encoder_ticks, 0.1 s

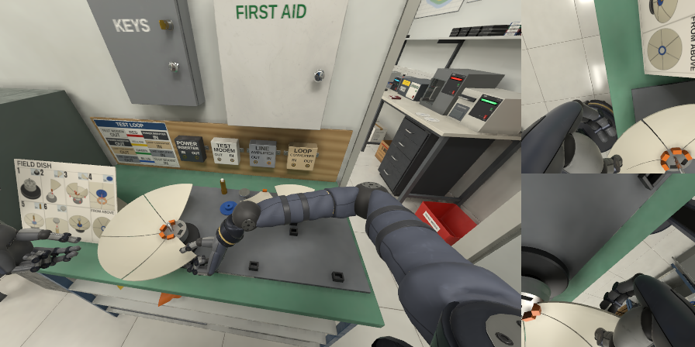R joints 70 31 -90 113 -97 43 16, 427 98 991, 27 95 -18, -42 -6 -91, 25, tips 14 27 124, 24 67 125, 7 67 125, -10 41 60, -22 40 55. L joints 62 70 -53 87 -77 95 -69, 507 365 1050, 4 -86 -50, 9 -50 86, 26, tips 15 -26 125, 23 -68 126, 7 -67 125, -10 -40 66, -21 -39 60. Torso joints 744. Base. Camera 133 -26 1469, 76 -24 -61, -30 -95 0
2849,2406,1029,3337,939,2532,2226,25,14,27,124,24,67,125,7,67,125,-10,41,60,-22,40,55,2750,2841,1442,3032,1167,3125,1264,26,15,-26,125,23,-68,126,7,-67,125,-10,-40,66,-21,-39,60,744,0,0,2048

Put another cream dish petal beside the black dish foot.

2857,2406,1028,3348,940,2545,2237,26,15,26,124,23,67,125,7,68,125,-10,42,64,-22,39,58,2750,2841,1442,3033,1167,3125,1264,26,15,-26,125,23,-67,126,6,-68,125,-10,-41,66,-21,-39,59,744,0,0,2048
